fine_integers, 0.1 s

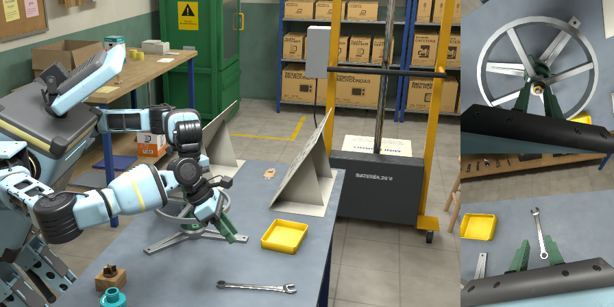R 694 -316 161, 58 0 -82, 0 -100 0, 32. L 541 -42 133, 1 0 -100, 74 67 0, 26. Base. Camera 816 -1514 847, -10 93 -36, 99 10 0
69424,-31581,16120,-29901,-30,-9522,3176,54098,-4184,13315,12744,28637,31,2588,0,0,0

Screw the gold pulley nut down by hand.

69448,-31578,16106,-29902,-30,-9519,3176,54181,-4153,13302,12243,28855,33,3088,21,13,1
